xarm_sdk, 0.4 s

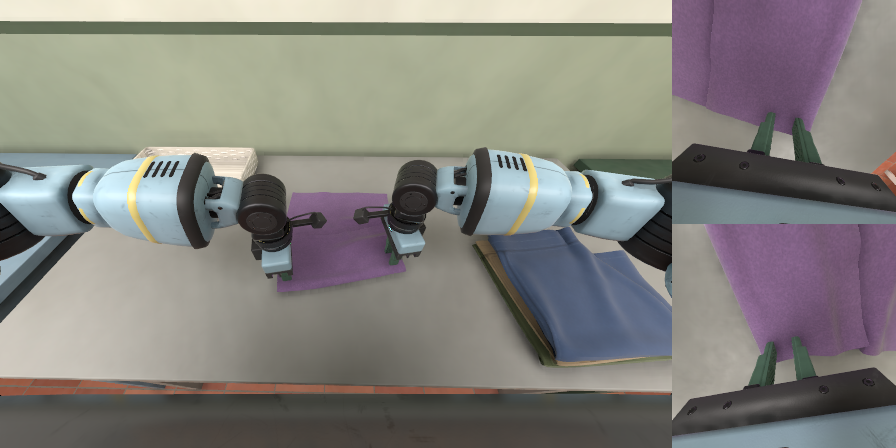R 486 -133 25, 0 0 -100, 99 17 0, 23. L 445 112 30, 2 1 -100, -98 -18 -2, 25. Base. Head 0 50. Camera 200 0 481, 64 0 -77, 0 -100 0
right.set_servo_cartesian([486.3, -132.9, 24.8, 179.9, 0.0, 99.5])
right.set_gripper_position(177)
left.set_servo_cartesian([445.1, 111.8, 30.4, -179.1, 0.2, -79.9])
left.set_gripper_position(196)
base.move(0.0, 0.0, 0.0)
head.move(0.0, 50.0)

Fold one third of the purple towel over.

right.set_servo_cartesian([486.7, -133.2, 22.9, 180.0, 0.0, 99.5])
left.set_servo_cartesian([445.3, 112.2, 28.0, -179.2, 0.3, -79.9])
base.move(-0.1, 0.2, 0.0)
